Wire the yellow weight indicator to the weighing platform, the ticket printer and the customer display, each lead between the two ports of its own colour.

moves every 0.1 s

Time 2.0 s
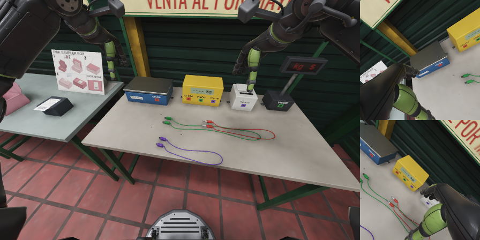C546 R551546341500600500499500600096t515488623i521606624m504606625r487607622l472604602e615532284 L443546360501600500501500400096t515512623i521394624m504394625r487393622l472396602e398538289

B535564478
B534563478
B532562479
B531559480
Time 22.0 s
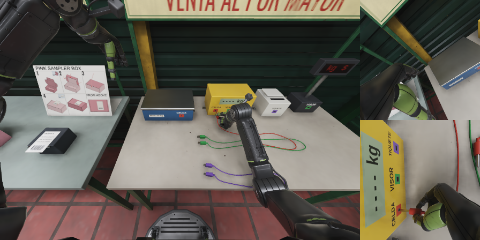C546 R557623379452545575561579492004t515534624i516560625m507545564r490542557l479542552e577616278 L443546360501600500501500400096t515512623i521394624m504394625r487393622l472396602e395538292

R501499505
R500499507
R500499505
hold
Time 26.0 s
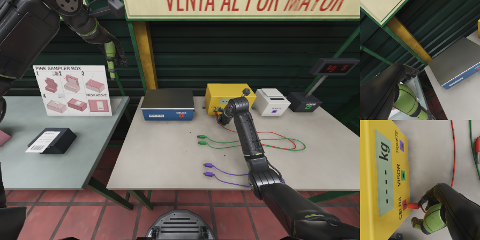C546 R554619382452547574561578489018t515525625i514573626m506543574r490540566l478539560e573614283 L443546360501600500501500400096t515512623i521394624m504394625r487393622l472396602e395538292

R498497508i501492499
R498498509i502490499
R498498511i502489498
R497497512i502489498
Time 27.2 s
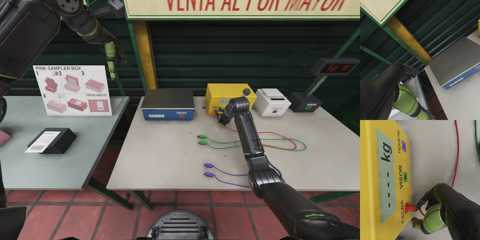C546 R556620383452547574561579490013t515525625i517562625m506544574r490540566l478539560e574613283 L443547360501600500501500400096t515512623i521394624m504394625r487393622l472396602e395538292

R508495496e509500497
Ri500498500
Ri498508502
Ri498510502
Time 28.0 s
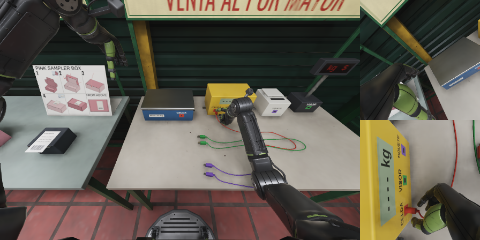C546 R558619382452546575561579490016t515525625i515568626m506544574r490540566l478539560e576613282 L443546360501600500501500400096t515512623i521394624m504394625r487393622l472396602e395538292

R506494486
R508492483
R510486480
R511478477
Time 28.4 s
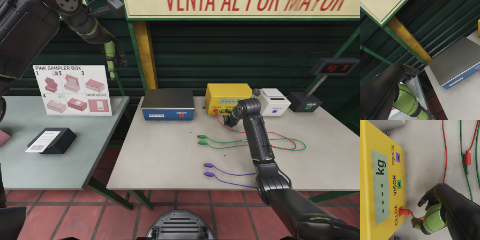C546 R561616376452546575561579490016t515525625i515568625m506544574r490540566l478539560e579615279 L443546360501600500501500400096t515512623i521394624m504394625r487393622l472396602e395538292

R512474475501499500500
R512474476503497498500
R513478479507493495500
R515485482512489492500e525503475
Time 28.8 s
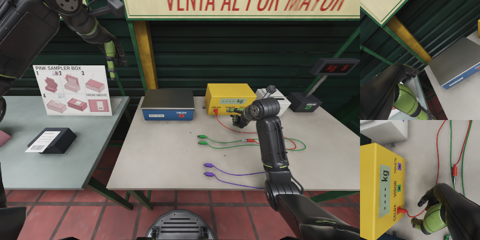C546 R567605365449543575565576501017t515525625i515568625m506544574r490540566l478539560e585615275 L443546360501600500501500400096t515512623i521394624m504394625r487393622l472396602e395538292

R516492484515486490500
R517497486517484488500
R518500488519483487500
R518500489520482487500
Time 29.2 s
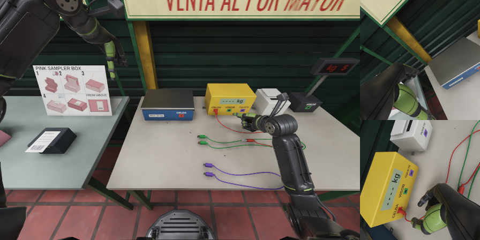C546 R574603360439534572574558535017t515525625i515568625m506544574r490540566l478539560e596618258 L443546360501600500501500400096t515512623i521394624m504394625r487393622l472396602e395538292

R519500488520482487500
R519500488519482487500
R519502488516481487500
R520504488513479486500
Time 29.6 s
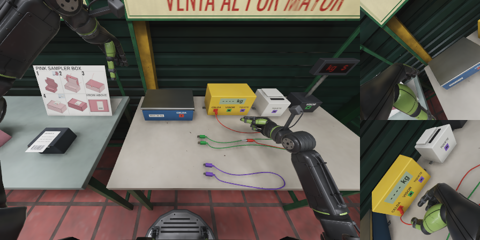C546 R582604355427531561568530567017t515525625i515568625m506544574r490540566l478539560e607614240 L443546360501600500501500400096t515512623i521394624m504394625r487393622l472396602e395538292

R522505487510478485500
R523507487506478484500
R523508487502477483500
R523508486501476483500
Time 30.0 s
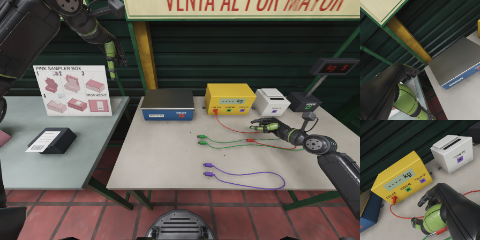C546 R591609349420547538547511587017t515525625i515568625m506544574r490540566l478539560e621598233 L443546360501600500501500400096t515512623i521394624m504394625r487393622l472396602e394538292

R522508486501476483500
R520508486501476483500
R516511487501478484500
R510516488500482487500
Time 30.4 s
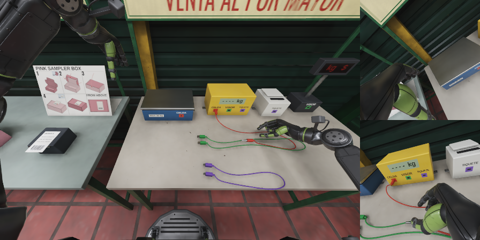C546 R600615343425565513519502598017t515525625i515568625m506544574r490540566l478539560e624593237 L443546360501600500501500400096t515512623i521394624m504394625r487393622l472396602e394538292

R502521491500487490500
R496523495500493494500
R493521497500497497500
R493515498
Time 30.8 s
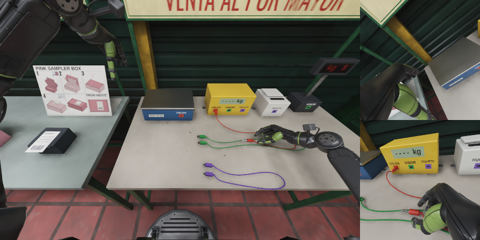C546 R599624341429571506509501600017t515525625i515568625m506544574r490540566l478539560e623595238 L443546360501600500501500400096t515512623i521394624m504394625r487393622l472396602e394538292

R495508499
hold
hold
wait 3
R498499499
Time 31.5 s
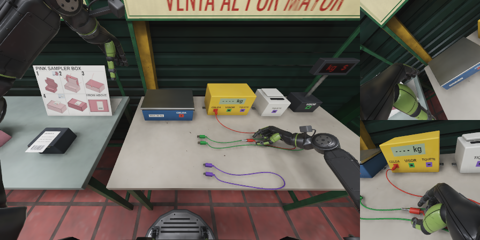C546 R598626341430571506509501600017t515525625i515568625m506544574r490540566l478539560e622596238 L443546360501600500501500400096t515512623i521394624m504394625r487393622l472396602e394538292

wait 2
R499498499
hold
R499499500
R496501504
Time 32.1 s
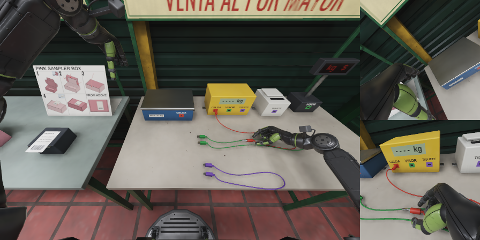C546 R598626341430571506509501600017t515525625i515568625m506544574r490540566l478539560e622596238 L443546360501600500501500400096t515512623i521394624m504394625r487393622l472396602e394538292

R493504507
R493508507
R495511505501501499500
R498510503
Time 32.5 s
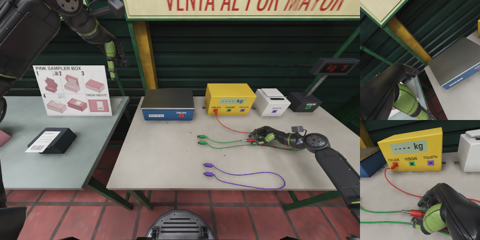C546 R596629344430571507510500600017t515525625i515568625m506544574r490540566l478539560e620599241 L443546360501600500501500400096t515512623i521394624m504394625r487393622l472396602e394538292

R499508500
R499503499
hold
hold
R499503499
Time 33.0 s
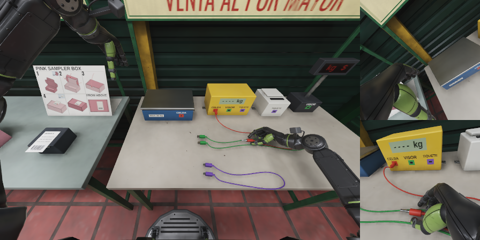C545 R596631344430571507510500599017t516524625i515568625m506544574r490540566l478539560e619600241 L443546360501600500501500400096t515512623i521394624m504394625r487393622l472396602e394538292

R499504499t498501500
hold
Ri500501500
Rt497501499
hold
Rt497506499i500496500
R498505499t498505500
R498506498t498504500
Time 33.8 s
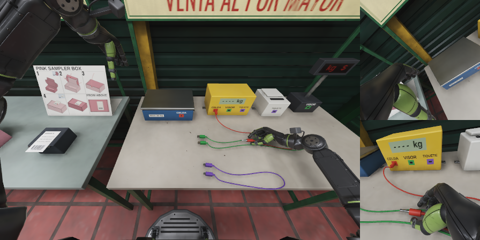C545 R596632345430571508510500599016t517524625i515567625m506544574r490540566l478539560e619600242 L443546360501600500501500400096t515512623i521394624m504394625r487393622l472396602e395538293

Rt498500500i500495500
hold
Ri500495500
Ri500494500
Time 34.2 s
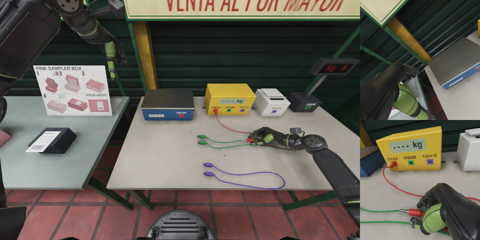C545 R596632345430571508510499599016t517523625i516564626m506544574r490540566l478539560e619600242 L443546360501600500501500400096t515512623i521394624m504394625r487393622l472396602e395538293

R497506498i500494500
Ri500493500
R497502498i501492499
R497497497i501491499
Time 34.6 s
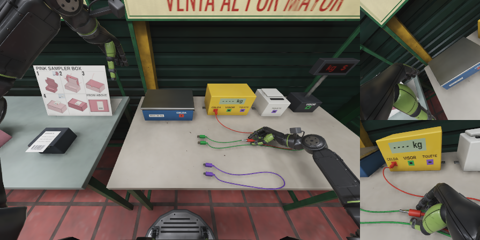C545 R596631345430571508510499599013t517523625i516558626m506544574r490540566l478539560e619600242 L443546360501600500501500400096t515512623i521394624m504394625r487393622l472396602e395538293

R497487498499501500500i501492499
R496478499499503501500i500494499
R492475501497507504500i501495499
R487479502494512506500t500506499i500496499
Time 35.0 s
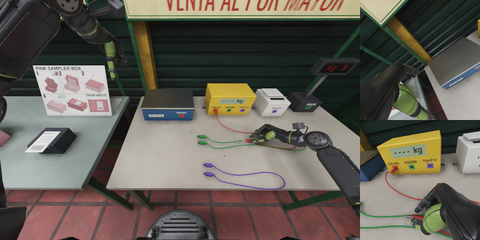C546 R594624345428569509515503599008t515524625i517549625m506544574r490540566l478539560e621597240 L443546360501600500501500400096t515512623i521394624m504394625r487393622l472396602e394538292

R482486503491518508500t501513498i502491497m500500497r500500498l501501498
R477493504489522510500t500507500i499502501m499500500r501500500l501500500
R475496504488525512500t500504501m500500501
R474496505488526512500t500503501r500500501
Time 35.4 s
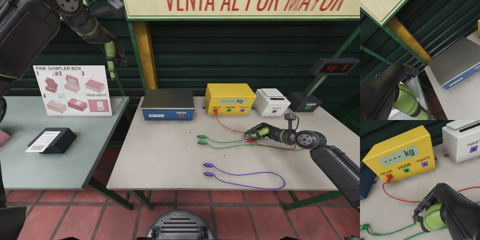C546 R585621347424561521542522588000t515532624i517547624m506544574r491540566l479539559e623594239 L443546360501600500501500400096t515512623i521394624m504394625r487393622l472396602e394538292

R473496505488526513500t500505500
R473496505488526513500t500507500
R473496505488527512500t500507500
R473495505488526512500t500507500
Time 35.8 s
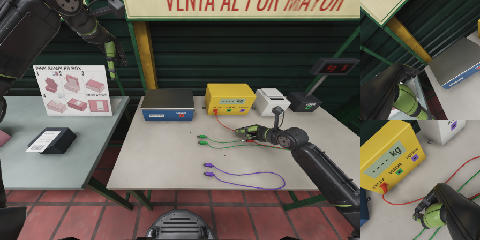C546 R573619350425552540564545562000t515537625i517549625m506544575r490540566l479539560e618602244 L443546360501600500501500400096t515512623i521394624m504394625r487393622l472396602e394538292

R473495505488526512500t500503499i500499500
R473496505488525512500t500503499m500500499
R473496504488525512500t500504498i500497499r500500499l500500499
R473495504488525512500t501506498i501495499m500500497r500500497l500500498
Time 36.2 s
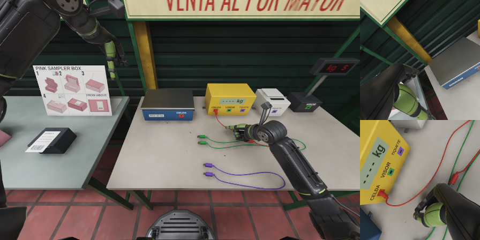C546 R562618353434547558570566526000t515539625i517551625m506544574r490540566l479539559e605612255 L443546360501600500501500400096t515512623i521394624m504394625r487393622l472396602e395538292

R475495504489523511500m500500497l500500497
R478496504491519510500m500500497r500500497
R485497503493514507500t500503499i500498499m500500498r500501498l500501498
R491498501495509504500m500500499r500501500l500501500
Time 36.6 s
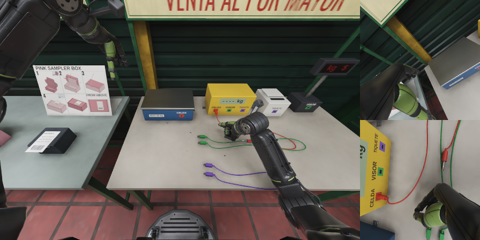C546 R554616355444547568563577499000t515539625i517549625m506544571r490540562l479539557e593616266 L443546360501600500501500400096t515512623i521394624m504394625r487393622l472396602e395538292

Rt500502499i500501500m500500501r500500501l500500501
R499499499i500501500m500500502r500500502
Rl500500501
Rt500505499i500501500
Ri501500500
Ri500501500m500500499
R501500499t501503499
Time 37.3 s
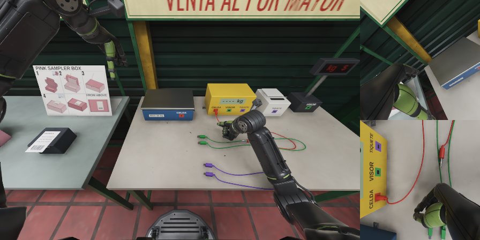C546 R553616355447548570562579493000t514537625i518548625m506544572r490541564l478540558e591616268 L443546360501600500501500400096t515512623i521394624m504394625r487393622l472396602e395538292

Rm500500501
Rm500500501
Rt500504498
hold
Rt500505499i500501500m500500499
Rt500506499i500499500m500500498r500500499l501500499
